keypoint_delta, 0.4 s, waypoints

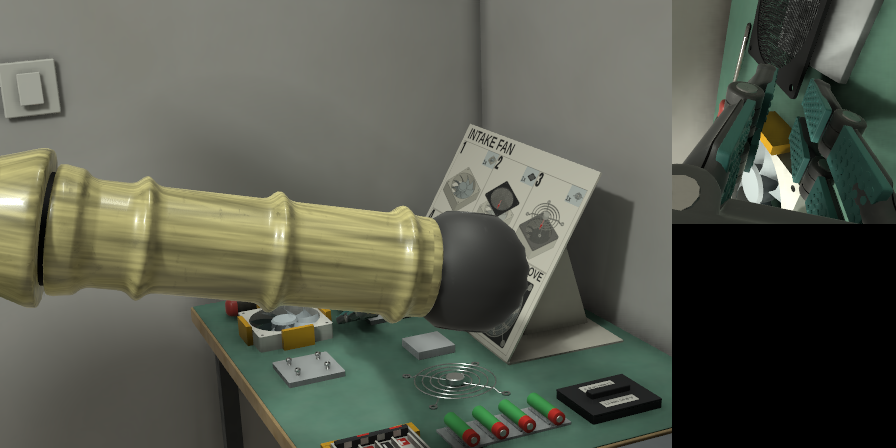R -9 592 1559, -30 54 79, 19 84 -51, 22. Base. Camera 631, -2 28 96, 100 6 0

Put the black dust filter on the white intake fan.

R497509506499501499499501499 B500500500
